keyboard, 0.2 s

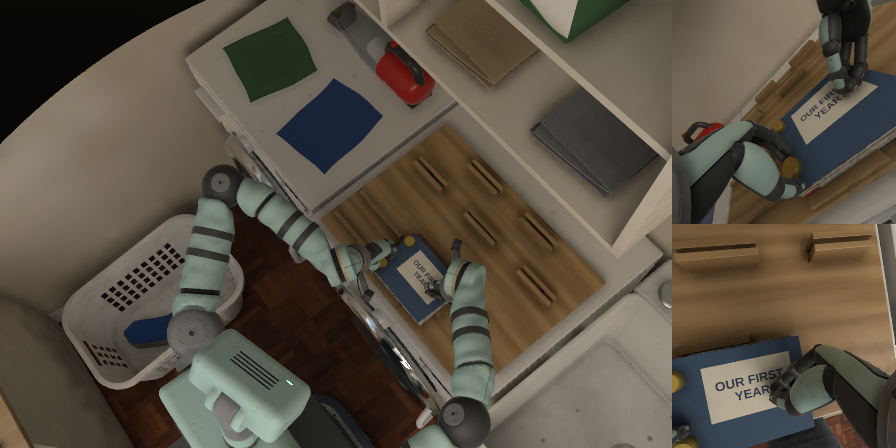R 1 1574 456, -73 62 27, 58 78 -22, 0, tips 13 32 103, 18 40 105, 4 37 103. L -105 1573 523, 0 100 0, -70 0 -71, 31, tips 13 -17 104, 20 -61 105, 6 -62 105. Base. Camera 2485, -12 92 36, 99 13 0

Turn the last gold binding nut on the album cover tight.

L> d1 r1 q5 x1 index 0 1 0 middle -1 2 0
